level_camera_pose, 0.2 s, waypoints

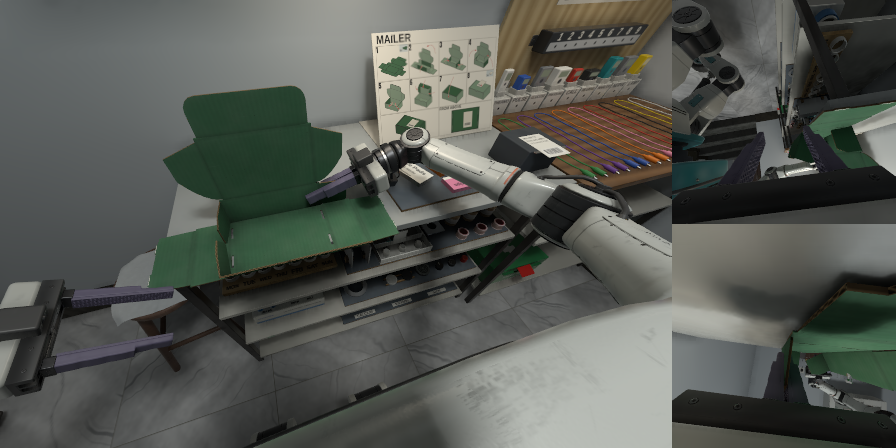R -57 369 406, -90 34 -27, 29 0 -96, 3. L -281 387 139, 78 51 35, -38 -6 92, 70. Base. Head -18 49. Camera 408, 0 76 66, 100 0 0
R486592351410534473529500404003 L430597285578551535462494592070 B500500500 E500500

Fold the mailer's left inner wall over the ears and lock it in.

R486592351410534473529500404000 L424605283577550539459493591070
